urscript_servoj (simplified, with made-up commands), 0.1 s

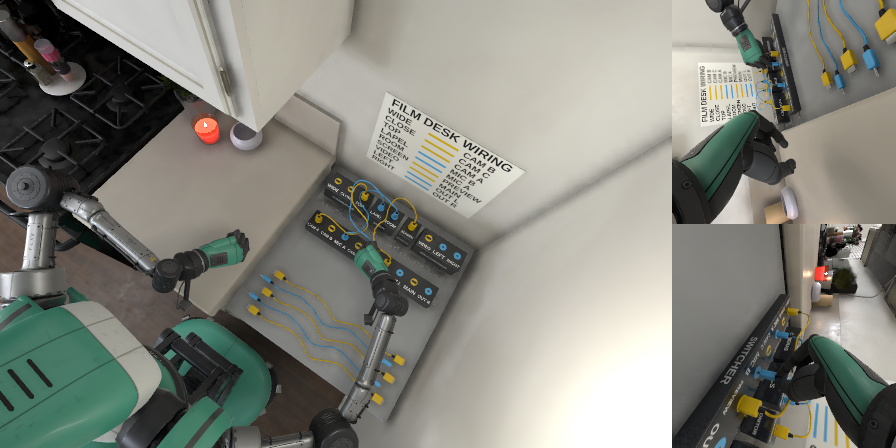R joints 69 54 -40 80 97 -57 -98, 691 -289 76, 75 0 -67, 0 100 -1, 0, tips 14 38 124, 17 54 126, 6 44 68, -9 40 60, -21 39 54. L joints 125 38 -98 134 50 -79 30, 478 37 135, 62 41 -67, -54 84 1, 10, tips 15 -30 124, 15 -65 125, 7 -44 74, -10 -40 66, -21 -39 59. Torso joints 171. Base. Camera 352 -287 1028, 34 13 -93, 56 -82 8
right: servoj([1.2025, 0.9373, -0.6998, 1.3975, 1.7003, -0.9970, -1.7072])
right: rq_move(255)
right: set_thumb([0.014, 0.038, 0.124])
right: set_index([0.017, 0.054, 0.126])
right: set_middle([0.006, 0.044, 0.068])
right: set_ring([-0.009, 0.040, 0.060])
right: set_little([-0.021, 0.039, 0.054])
left: servoj([2.1849, 0.6631, -1.7028, 2.3398, 0.8666, -1.3742, 0.5216])
left: rq_move(230)
left: set_thumb([0.015, -0.030, 0.124])
left: set_index([0.015, -0.065, 0.125])
left: set_middle([0.007, -0.044, 0.074])
left: set_ring([-0.010, -0.040, 0.066])
left: set_little([-0.021, -0.039, 0.059])
set_torso([0.171])
set_base([0.000, 0.000, 0.0000])

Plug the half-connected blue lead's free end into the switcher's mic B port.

right: servoj([1.1870, 0.9333, -0.6964, 1.3846, 1.7105, -0.9913, -1.7244])
right: rq_move(254)
right: set_thumb([0.017, 0.054, 0.119])
right: set_index([0.019, 0.037, 0.119])
right: set_middle([0.006, 0.044, 0.066])
right: set_ring([-0.010, 0.041, 0.058])
right: set_little([-0.021, 0.040, 0.053])
left: servoj([2.1841, 0.6602, -1.7033, 2.3357, 0.8668, -1.3732, 0.5203])
left: rq_move(229)
left: set_middle([0.006, -0.044, 0.074])
left: set_ring([-0.010, -0.041, 0.065])
set_base([0.000, 0.000, 0.0005])
